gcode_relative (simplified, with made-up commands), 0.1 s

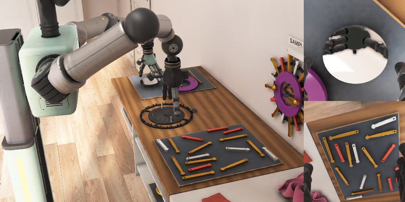R 480 -74 269, 0 0 -100, 0 100 0, 126, tips 0 -75 145, 23 74 147, 0 74 147, -23 74 147. L 473 721 58, 1 -1 -100, -64 77 -2, 126, tips 0 74 145, 23 -103 129, 0 -72 147, -23 -103 129. Base. Camera 261 -1416 939, 9 90 -43, 99 -12 -4

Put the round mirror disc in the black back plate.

T2 G91 G1 X0.0 Y0.3 Z-4.6
